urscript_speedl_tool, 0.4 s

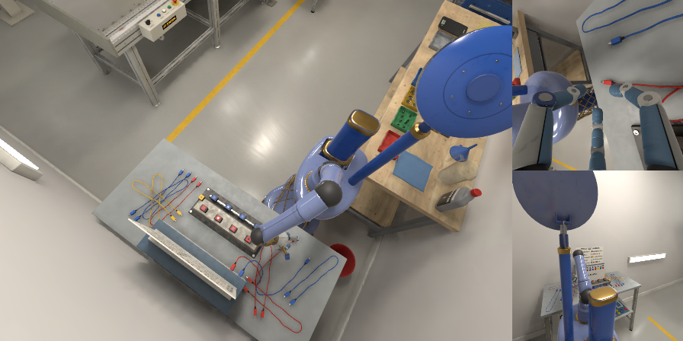R 255 1175 124, 67 75 3, -75 67 0, 40, tips 0 -28 147, 25 14 147, -24 14 146. Base. Camera 1315, 7 92 38, 100 -7 0

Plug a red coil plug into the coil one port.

speedl(in_tool([0.014, 0.059, 0.125, 0.17, -0.66, -0.71]), a=5)
rq_move(182)
set_thumb([0.000, 0.000, 0.000])
set_index([0.000, 0.000, 0.000])
set_middle([0.000, 0.000, 0.000])
set_base([0.000, 0.000, 0.000])
